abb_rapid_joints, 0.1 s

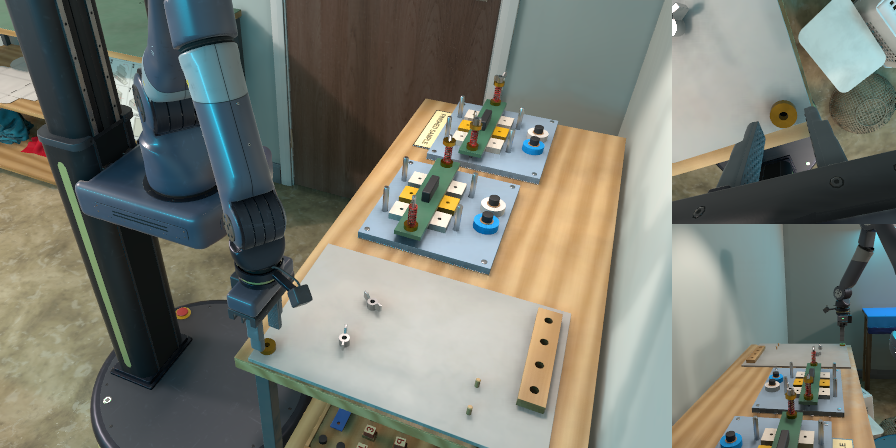R joints 38 43 106 0 31 -35, 356 -230 830, 0 0 -100, -5 -100 0, 40. Torso joints 516. Base. Camera 697 -754 1531, -31 72 -62, 92 40 1
MoveAbsJ [37.9,43.0,106.0,0.1,30.9,-34.9], vmax, fine, tool0;
g_MoveTo 39.6;
Set_torso [515.6];
Set_base [0.0,0.0,0.0];

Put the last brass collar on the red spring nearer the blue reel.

MoveAbsJ [37.7,45.7,106.4,-0.3,27.5,-34.3], vmax, fine, tool0;
